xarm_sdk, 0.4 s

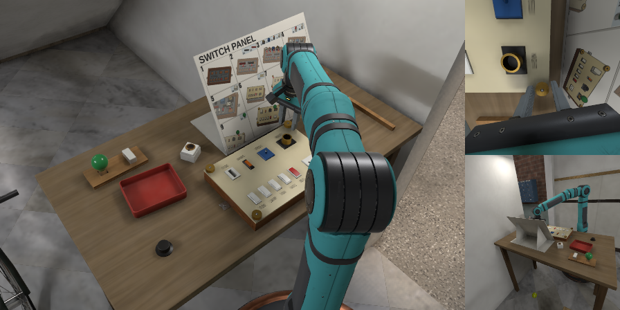R 414 -444 894, 0 0 -100, 100 0 0, 34. Base. Camera -13 387 1710, 42 -55 -72, -78 -62 2
arm.set_servo_cartesian([413.7, -443.6, 893.7, -179.9, -0.2, 89.8])
arm.set_gripper_position(261)
base.move(0.0, 0.0, 0.0)

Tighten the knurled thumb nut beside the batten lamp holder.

arm.set_servo_cartesian([413.4, -443.1, 893.8, -180.0, 0.1, 133.7])
base.move(0.0, 0.1, 0.0)
